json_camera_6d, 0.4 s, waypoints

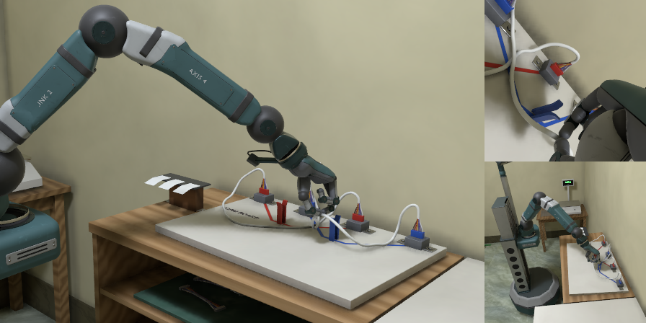R 172 117 1313, 17 98 -4, 86 -13 49, 0, tips 18 37 107, 19 52 109, 7 44 65. Base. Camera 505, 2 -97 -24
{"arm": {"position": [0.172, 0.117, 1.313], "rotation": [-0.477, 0.121, 0.871, 0.863, -0.127, 0.490], "gripper": 0.000, "thumb": [0.018, 0.037, 0.107], "index": [0.019, 0.052, 0.109], "middle": [0.007, 0.044, 0.065]}, "base": [0.000, 0.000, 0.000]}

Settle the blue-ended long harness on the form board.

{"arm": {"position": [0.193, 0.107, 1.352], "rotation": [-0.629, 0.363, 0.688, 0.687, -0.157, 0.710], "gripper": 0.000, "thumb": [0.018, 0.042, 0.104], "index": [0.020, 0.048, 0.107], "middle": [0.007, 0.044, 0.066]}, "base": [0.000, 0.000, 0.000]}
